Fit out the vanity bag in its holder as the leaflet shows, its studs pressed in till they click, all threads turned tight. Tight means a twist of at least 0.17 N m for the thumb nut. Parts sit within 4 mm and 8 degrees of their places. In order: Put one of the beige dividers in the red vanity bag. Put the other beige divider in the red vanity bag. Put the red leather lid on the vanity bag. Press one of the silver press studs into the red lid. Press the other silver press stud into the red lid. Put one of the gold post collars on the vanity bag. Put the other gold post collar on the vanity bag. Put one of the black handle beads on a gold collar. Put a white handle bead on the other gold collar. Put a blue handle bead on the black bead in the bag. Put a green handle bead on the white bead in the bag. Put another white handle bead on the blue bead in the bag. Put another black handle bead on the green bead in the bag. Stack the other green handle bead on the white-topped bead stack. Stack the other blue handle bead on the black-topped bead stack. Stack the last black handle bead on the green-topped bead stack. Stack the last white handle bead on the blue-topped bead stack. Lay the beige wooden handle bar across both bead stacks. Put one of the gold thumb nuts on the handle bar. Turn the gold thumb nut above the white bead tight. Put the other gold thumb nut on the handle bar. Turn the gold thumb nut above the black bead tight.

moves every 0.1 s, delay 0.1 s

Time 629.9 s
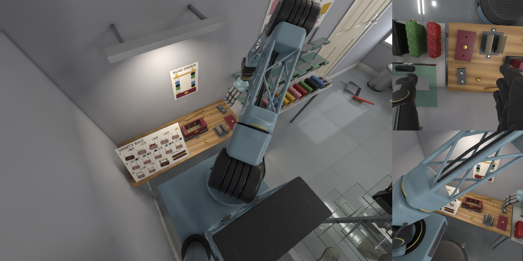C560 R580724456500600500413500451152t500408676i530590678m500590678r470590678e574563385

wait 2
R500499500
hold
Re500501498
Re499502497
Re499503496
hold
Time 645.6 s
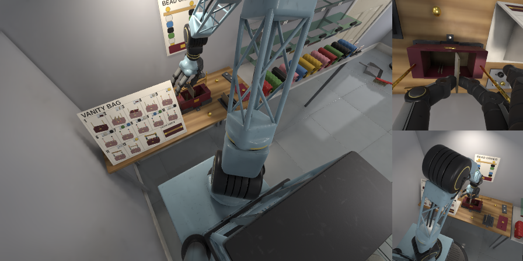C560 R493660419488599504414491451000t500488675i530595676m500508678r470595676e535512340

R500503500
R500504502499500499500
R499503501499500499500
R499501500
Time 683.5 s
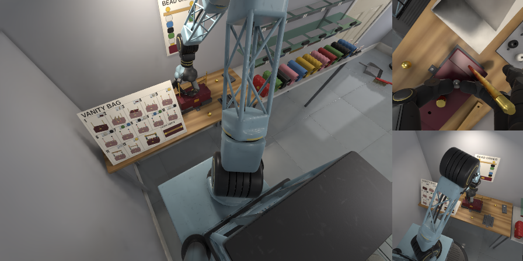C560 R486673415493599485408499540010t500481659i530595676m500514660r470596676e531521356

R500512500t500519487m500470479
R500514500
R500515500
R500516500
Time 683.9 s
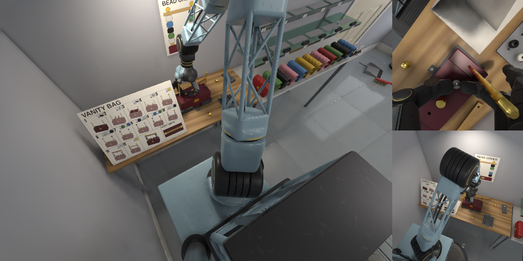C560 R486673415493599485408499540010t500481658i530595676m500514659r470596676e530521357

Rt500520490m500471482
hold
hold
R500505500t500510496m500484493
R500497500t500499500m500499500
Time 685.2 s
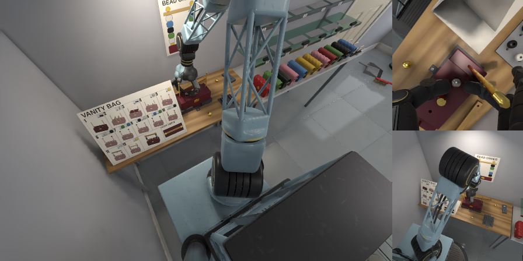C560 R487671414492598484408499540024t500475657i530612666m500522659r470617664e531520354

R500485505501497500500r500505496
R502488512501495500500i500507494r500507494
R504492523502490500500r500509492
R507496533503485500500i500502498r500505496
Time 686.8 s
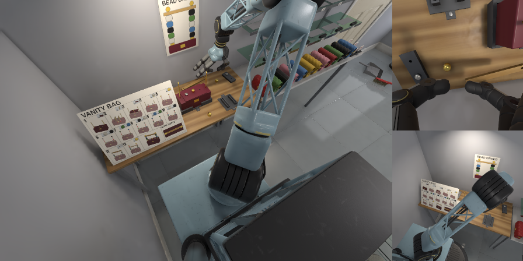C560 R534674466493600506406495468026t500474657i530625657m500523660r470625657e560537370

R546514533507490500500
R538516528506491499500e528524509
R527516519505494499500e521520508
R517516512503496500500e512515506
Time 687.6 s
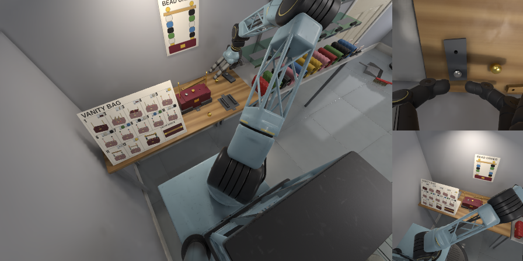C560 R556686482491599515413499451026t500474657i530625657m500523660r470625657e576553377

hold
hold
R499508500
R499517500
R499520500
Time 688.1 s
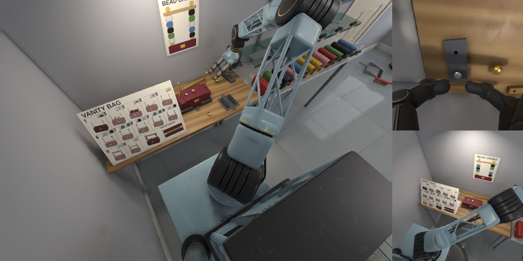C560 R556689482491598515413500451026t500474657i530625657m500523660r470625657e577555379

R499515500
hold
R500503500
hold
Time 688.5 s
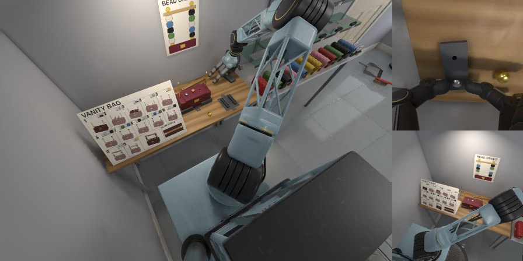C560 R555694482491598515413500452026t500474657i530625657m500523660r470625657e576557380

hold
Rt500502500m500498500
Rt500505500m500495500
hold
Rm500495500
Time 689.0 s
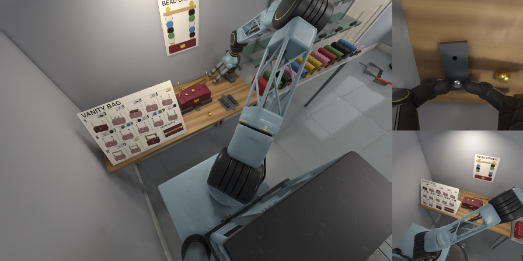C560 R555694482491598515413500452021t500477657i530625657m500521660r470625657e577557380

Rt500503501m500495500
Rt500503500m500495500
Rt500503500m500495500
Rt500504500m500495500
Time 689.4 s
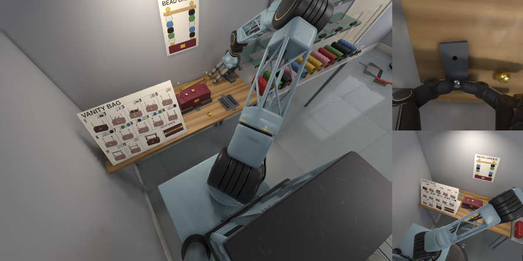C560 R555694482491598515413500452012t500480658i530625657m500515660r470625657e577557380

Rt500502498i500499501m500495497r500499501
Ri500496503r500497503
R500499500t500504498i500495504m500494497r500495504
R500493500t500505498i500494505m500493497r500495504
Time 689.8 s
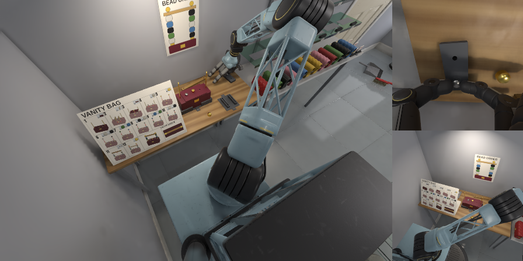C560 R555694482491598515413500452010t500480658i530622659m500514660r470624658e577557380

R499486499
R498484498t500505497i500496504m500492496r500496503
R497485498500501500500t500506497i500496503m500491496r500495504
R496486496500502499500i500496503m500490495
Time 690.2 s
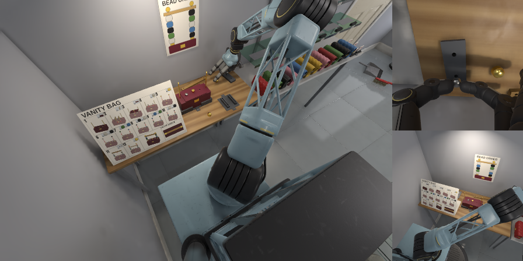C560 R555688482491598515412500452010t500481658i530617663m500514660r470617663e576553378

R494485493499504499500t500507496i500498501r500496503
R489481489499506500500i500498502m500489494r500497502
R483476484499509500500
R474469474499514499500t500508495i500497502m500487493r500498502
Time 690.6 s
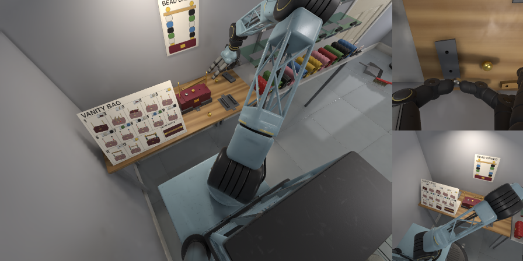C560 R551682478493599515409500458010t500481658i530615665m500514660r470613666e573548375

R466463467498518499500t500509495i500501499m500486493r500498502
R462460463498520499500
R460461461498521499500t500510495i500499500m500485492r500499500
R460462461499522499500
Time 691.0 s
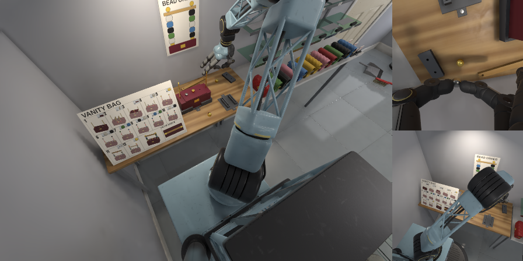C560 R538667465498599515401501483010t500481659i530615665m500514661r470611668e559532365

R460462461499522498500t500511493i500496503m500484490r500499500
R460462461499522498500i500496503m500483490r500497502
R460463460499521499500
R462468460499521499500t500512493m500481489r500496502
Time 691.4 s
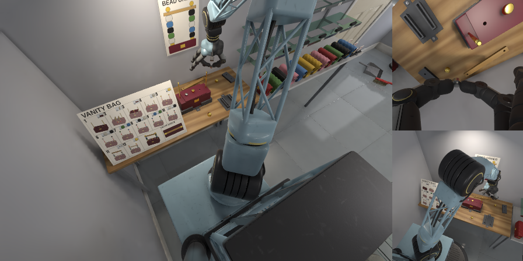C560 R521651448505599515401503515010t500481659i530610668m500514661r470609668e542517349

R466475462500520499500
R473489467500518499500t500513492i500498501m500480488r500497501
R480503471500515500500
R489519477500514501500t500514491i500497501m500479487r500498502
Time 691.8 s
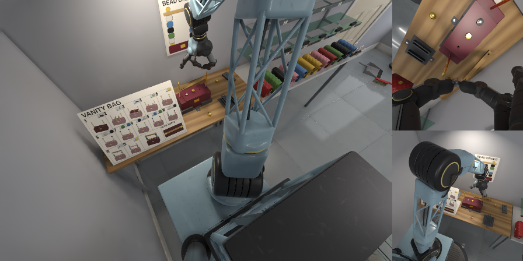C560 R507644432510599513410503544010t500481659i530607670m500514661r470605670e530508333

R494531482501513501500t500515491i500497502m500478486
R499543488502512501500i500496502r500498502
R502549493502511501500t500516490m500477485r500497501e496512525
R503542497501507501500e497513525
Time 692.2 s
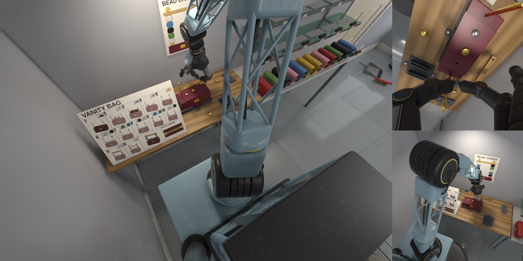C560 R506657426511598514419501558010t500481659i530604672m500514661r470604672e527509336

R502529498500503501500i500498501m500476484r500498501
R500514499t500517489i500498501m500475483r500498501
hold
Rt500518488i500497501m500474482r500497501
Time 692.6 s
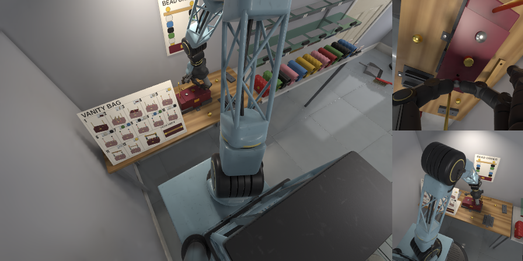C560 R507668425511599513422500562010t500481659i530601673m500514661r470600673e526514344

hold
R500500500i500497501m500473481r500498501
R499503500t500519487i500498501m500472480r500498501
R498506501
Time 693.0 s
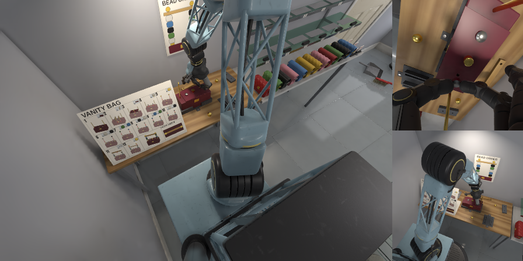C560 R507668425511599514422500562010t500481659i530598674m500514661r470598674e525514344

R499507501i500498501m500471480r500498501
R500507500
R500506499
R499505500t500520486i500498501r500498501
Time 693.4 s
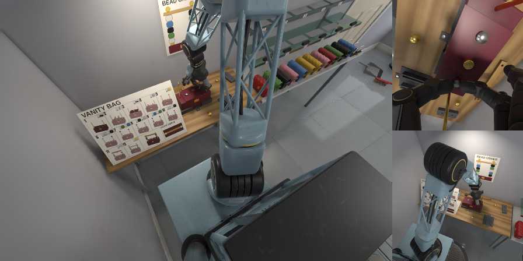C560 R506671426511599513422500562010t500481659i530596675m500513661r470596675e525515346

R499503500
hold
R500500500
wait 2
R500502500
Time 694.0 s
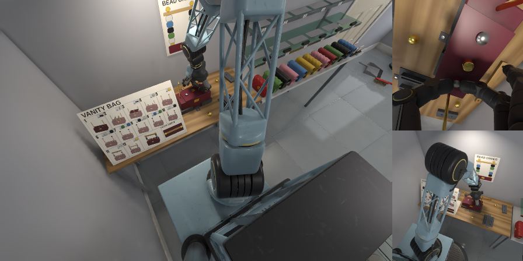C560 R506672426511599513422500562010t500481659i530595676m500513661r470595676e524515347

R500504500
R500505500
R500506500
R500508500
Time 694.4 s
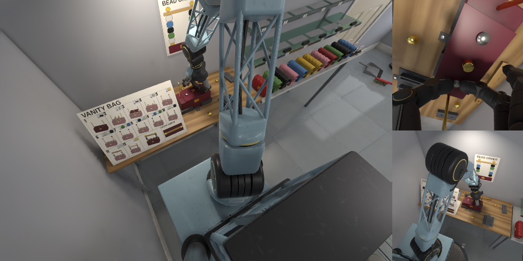C560 R506673426511598514422500562010t500481659i530595676m500514661r470595676e524516348

R500509499
R501510499
R501511500
R501512500
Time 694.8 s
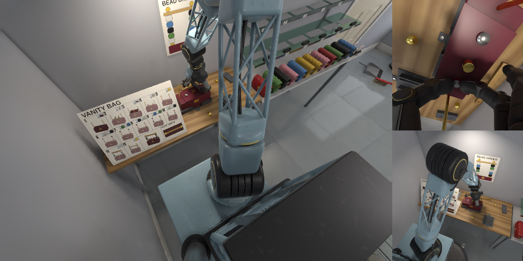C560 R506674426511598514422500562010t500481659i530595676m500514661r470595676e524516348

R501513500
Rt500519488
hold
hold
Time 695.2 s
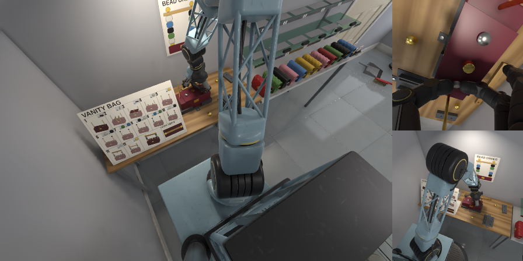C560 R506674426511598514421500562011t500480657i530595676m500514659r470595676e523516349

hold
R501506499t500515493m500477487
R501499499t500505498m500491497
R501498499t500500499m500499500
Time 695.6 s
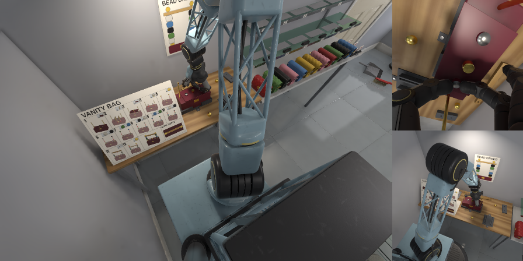C560 R506673426511599513422500562010t500480658i530595676m500513660r470595676e524516347

R501498500t500499499m500501499
R501498500t500499499m500501499
R501498500t500498500m500502500
R500498500t500496500i500505498m500505500r500505497
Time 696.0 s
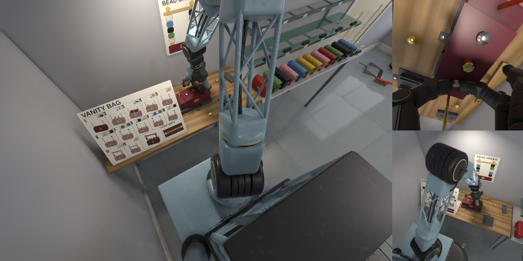C560 R506673426511599513422500562012t500479657i530595676m500514659r470595676e524516347

R500497500t500493501i500513493m500509501r500513493
R499491500i500520489m500509501r500520489
R498485500500499500500t500496501i500520488r500517490
R493481500499497500500i500516489r500514491
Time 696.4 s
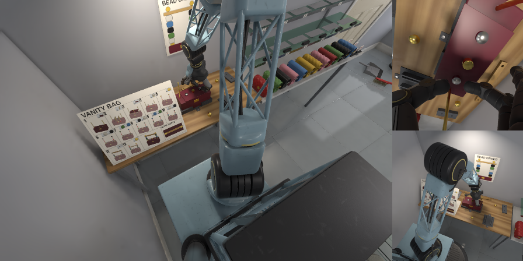C560 R506669426511598514421500562027t500473658i530613666m500523660r470613666e525514345

R486480499498494500500i500510492m500502500r500511492
R474478499496489500500i500505495r500508493
R461477498494484500500i500505496r500504496
R451479496493479501500t500501500r500504497
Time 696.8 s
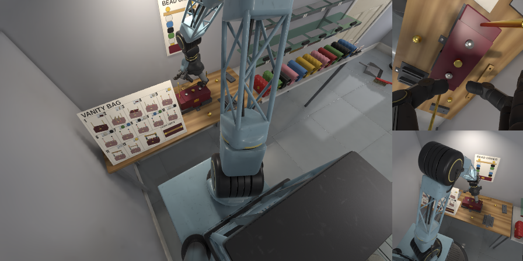C560 R496660425509599510413503549030t500472658i530620661m500525660r470620661e525512342

R444483494493477501500
R441489490494476501500i500504496
R439495487495477501500r500502498
R439499484496478501500i500503497e488509513
